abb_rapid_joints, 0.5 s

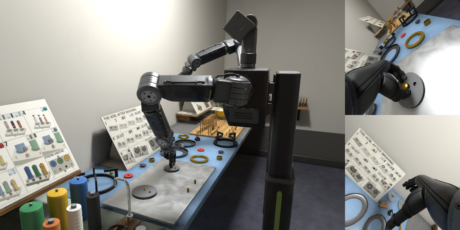R joints -9 131 8 121 96 -39 49, 480 -307 367, 0 0 -100, 100 0 0, 81, tips 13 -10 103, 18 89 104, 3 89 105, -11 90 102, -24 88 86. L joints 97 19 -146 109 -15 -8 100, 391 25 36, 0 -1 -100, -17 98 -1, 22, tips 13 -22 104, 20 -56 105, 5 -56 105, -8 -34 53, -18 -34 48. Torso joints 779. Base. Camera -52 1158 555, 35 -91 -21, -93 -36 0
T_ROB_R: MoveAbsJ [-8.7,131.3,8.5,121.2,96.2,-38.9,48.8], vmax, fine, tool0;
T_ROB_R: g_MoveTo 80.6;
T_ROB_R: Set_thumb [12.5,-10.3,103.3];
T_ROB_R: Set_index [17.7,89.0,104.3];
T_ROB_R: Set_middle [3.3,89.5,105.3];
T_ROB_R: Set_ring [-10.6,89.9,102.2];
T_ROB_R: Set_little [-23.7,87.8,85.8];
T_ROB_L: MoveAbsJ [96.6,19.4,-146.4,108.7,-14.7,-8.4,100.3], vmax, fine, tool0;
T_ROB_L: g_MoveTo 22.2;
T_ROB_L: Set_thumb [12.7,-21.5,104.2];
T_ROB_L: Set_index [19.9,-56.3,105.2];
T_ROB_L: Set_middle [5.5,-56.4,105.2];
T_ROB_L: Set_ring [-8.0,-33.9,53.1];
T_ROB_L: Set_little [-18.4,-33.6,48.4];
Set_torso [779.5];
Set_base [0.0,0.0,0.0];

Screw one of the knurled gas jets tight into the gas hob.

T_ROB_R: MoveAbsJ [-8.6,131.3,8.5,121.2,96.3,-39.0,48.7], vmax, fine, tool0;
T_ROB_L: MoveAbsJ [83.2,25.9,-131.5,119.0,12.0,-52.9,99.2], vmax, fine, tool0;
T_ROB_L: g_MoveTo 22.1;
T_ROB_L: Set_thumb [12.7,-22.0,104.1];
T_ROB_L: Set_index [19.9,-56.4,105.2];
T_ROB_L: Set_middle [5.5,-56.5,105.2];
T_ROB_L: Set_ring [-8.0,-33.9,54.6];
T_ROB_L: Set_little [-17.8,-33.1,49.5];
Set_base [0.0,0.1,0.0];
